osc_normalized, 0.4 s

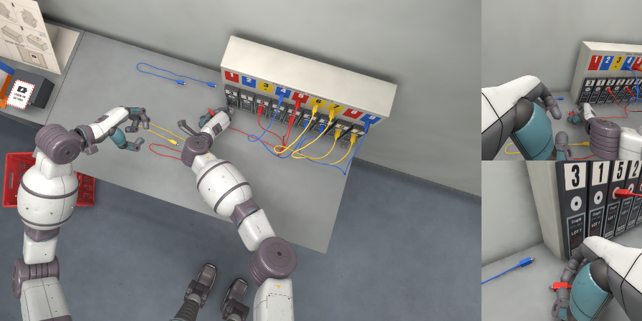R 763 333 -2, 38 45 -81, 76 -64 0, 1, tips 26 42 132, 27 72 134, 9 54 81. L 551 434 268, 6 -60 -80, -98 -19 7, 14, tips 24 -34 133, 26 -82 136, 9 -54 93. Base. Camera 463 57 1286, 14 7 -99, 43 -90 -1

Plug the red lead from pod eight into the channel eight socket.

[0.001, -0.002, 0.103, 0.000, 0.000, 0.000, 1.00, 0.001, 0.004, 0.001, -0.001, -0.009, -0.002, 0.000, 0.011, -0.016, 0.000, 0.000, 0.000, 0.000, 0.000, 0.000, 0.77, 0.000, 0.000, 0.000, 0.000, 0.000, 0.000, 0.000, 0.000, 0.000, 0.000, 0.000, 0.000]
